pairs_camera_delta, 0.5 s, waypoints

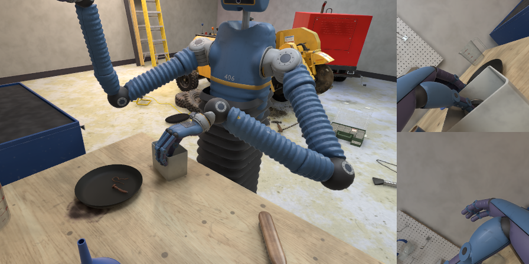R -469 -462 738, 36 32 -88, -93 19 -31, 116, tips 15 -27 139, 23 111 142, 6 111 142, -11 111 137. L -103 91 786, -43 90 13, 68 22 70, 17, tips 15 -25 144, 23 -58 142, 6 -58 142, -10 -59 138. Camera 512, 3 -89 -46

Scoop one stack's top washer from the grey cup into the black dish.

R: position x=+0 y=+0 z=+0 | L: position x=-3 y=+3 z=-1 rotation rx=+0.0 ry=+1.3 rz=+0.7 grip=-14 thumb thumb_x=+0 thumb_y=-5 thumb_z=+0 index index_x=+0 index_y=+9 index_z=+0 middle middle_x=+0 middle_y=+9 middle_z=+0 ring ring_x=+0 ring_y=+1 ring_z=+0
